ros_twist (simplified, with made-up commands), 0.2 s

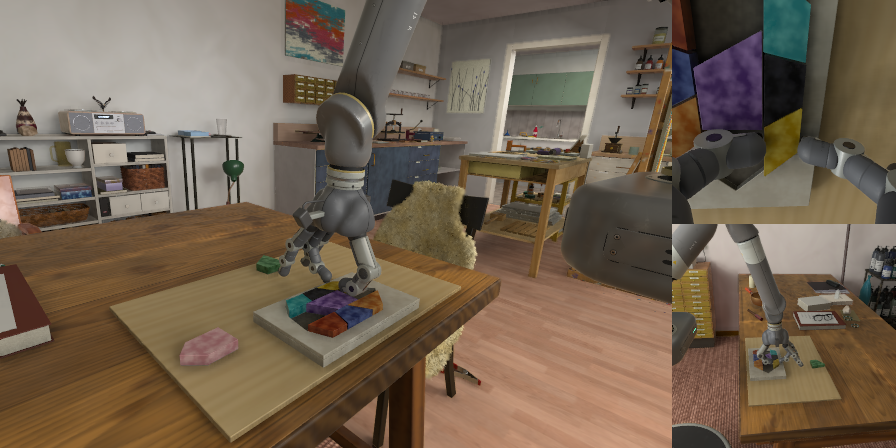R 489 157 797, 7 1 -100, 99 12 7, 23, tips 0 -26 158, 30 100 173, 0 21 160, -30 105 172. Camera 42 543 1070, 73 -63 -27, -64 -77 4

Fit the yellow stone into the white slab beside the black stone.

twist: {linear: {x: 0.021, y: 0.003, z: 0.060}, angular: {x: 0.00, y: 0.00, z: 0.22}}
gripper: {position: 0.038}
thumb: {thumb_x: 0.000, thumb_y: -0.030, thumb_z: 0.000}
index: {index_x: 0.000, index_y: 0.042, index_z: -0.022}
middle: {middle_x: 0.000, middle_y: 0.041, middle_z: 0.000}
ring: {ring_x: 0.000, ring_y: 0.030, ring_z: -0.025}
